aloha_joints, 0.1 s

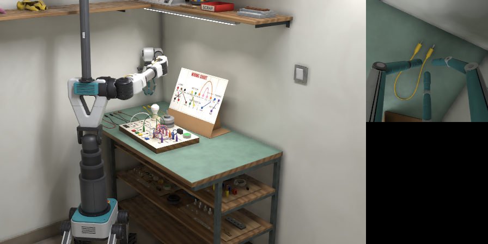R joints 104 28 -97 44 -83 92 -110, 740 -228 931, 0 1 -100, 58 -82 -1, 23, tips 0 -18 200, 15 9 199, -15 9 199. Torso joints 273. Base. Camera -2607 -815 1935, 94 9 -34, 10 -99 0
[1.806, 0.492, -1.686, 0.771, -1.449, 1.612, -1.912, 0.13, 0.000, -0.018, 0.200, 0.015, 0.009, 0.199, -0.015, 0.009, 0.199, 0.273, 0.000, 0.000, 0.000]

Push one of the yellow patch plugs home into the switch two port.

[1.764, 0.482, -1.692, 0.739, -1.462, 1.571, -1.968, 0.13, 0.000, -0.018, 0.200, 0.015, 0.009, 0.199, -0.015, 0.009, 0.200, 0.273, 0.000, 0.000, 0.000]
